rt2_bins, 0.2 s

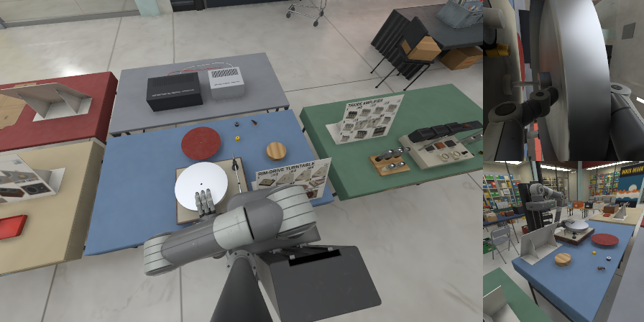R 271 309 162, 96 15 23, -23 -4 97, 1, tips 0 -19 175, 30 5 177, 0 6 177, -30 5 176. Base. Head -10 63. Camera 3 147 1027, 45 -8 -89, -17 -98 0

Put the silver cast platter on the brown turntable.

0 128 128 125 127 130 128 255 128 128 128 128 128 128 128 128 128 128 128 128 128 128 128 128 128
